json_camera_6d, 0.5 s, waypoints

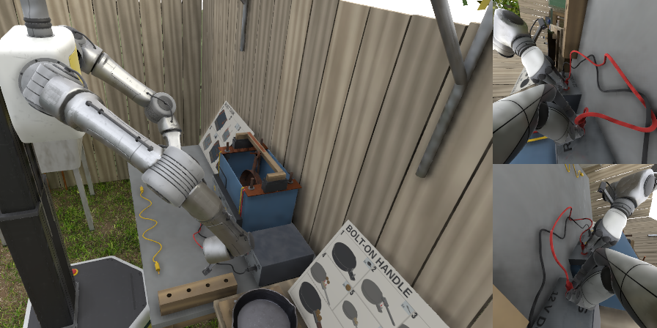R -13 305 1146, 59 52 62, -37 -52 77, 0, tips 17 40 135, 17 62 136, 7 49 68, -11 46 60. L -72 228 1259, 60 45 66, -44 -50 74, 0, tips 17 -39 135, 17 -59 136, 7 -49 68, -12 -46 60. Base. Camera 918, 9 -85 -52
{"right": {"position": [-0.013, 0.305, 1.146], "rotation": [-0.721, 0.684, 0.114, -0.368, -0.516, 0.773], "gripper": 0.000, "thumb": [0.017, 0.040, 0.135], "index": [0.017, 0.062, 0.136], "middle": [0.007, 0.049, 0.068], "ring": [-0.011, 0.046, 0.060]}, "left": {"position": [-0.072, 0.228, 1.259], "rotation": [-0.667, 0.738, 0.101, -0.442, -0.501, 0.744], "gripper": 0.000, "thumb": [0.017, -0.039, 0.135], "index": [0.017, -0.059, 0.136], "middle": [0.007, -0.049, 0.068], "ring": [-0.012, -0.046, 0.060]}, "base": [0.000, 0.000, 0.000]}

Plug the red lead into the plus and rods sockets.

{"right": {"position": [-0.003, 0.304, 1.150], "rotation": [-0.719, 0.685, 0.116, -0.367, -0.517, 0.774], "gripper": 0.000, "thumb": [0.022, 0.081, 0.113], "index": [0.026, 0.021, 0.111], "middle": [0.007, 0.049, 0.068], "ring": [-0.011, 0.046, 0.060]}, "left": {"position": [-0.060, 0.227, 1.266], "rotation": [-0.662, 0.742, 0.103, -0.446, -0.501, 0.742], "gripper": 0.000, "thumb": [0.020, -0.067, 0.122], "index": [0.022, -0.033, 0.122], "middle": [0.007, -0.049, 0.070], "ring": [-0.011, -0.045, 0.063]}, "base": [0.000, 0.000, 0.000]}
